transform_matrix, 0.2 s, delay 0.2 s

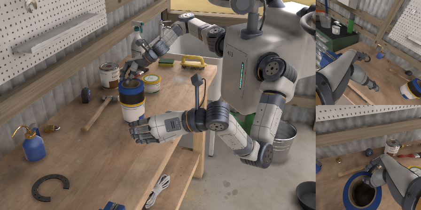R 423 -360 183, 60 20 -77, 27 -96 -4, 15, tips 15 29 125, 24 58 126, 6 61 125, -10 43 56, -22 42 51. L 504 160 295, 6 -86 -51, -100 -5 -3, 96, tips 15 12 123, 21 -106 124, 4 -106 125, -13 -107 122, -28 -104 102. Camera 777 894 817, -32 -80 -51, -92 40 -4
right matrix: 0.752 0.269 0.601 0.423 0.182 -0.962 0.203 -0.360 0.633 -0.043 -0.773 0.183; gripper: 0.015; thumb: 0.015 0.029 0.125; index: 0.024 0.058 0.126; middle: 0.006 0.061 0.125; ring: -0.010 0.043 0.056; little: -0.022 0.042 0.051
left matrix: -0.005 -0.998 0.058 0.504 -0.512 -0.047 -0.858 0.160 0.859 -0.034 -0.511 0.295; gripper: 0.096; thumb: 0.015 0.012 0.123; index: 0.021 -0.106 0.124; middle: 0.004 -0.106 0.125; ring: -0.013 -0.107 0.122; little: -0.028 -0.104 0.102

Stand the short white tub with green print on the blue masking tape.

right matrix: 0.752 0.269 0.602 0.422 0.182 -0.962 0.203 -0.360 0.634 -0.043 -0.772 0.187; gripper: 0.058; thumb: 0.015 0.011 0.124; index: 0.023 0.083 0.125; middle: 0.006 0.083 0.125; ring: -0.010 0.041 0.064; little: -0.022 0.040 0.055
left matrix: -0.005 -0.998 0.058 0.504 -0.512 -0.048 -0.858 0.161 0.859 -0.034 -0.511 0.295
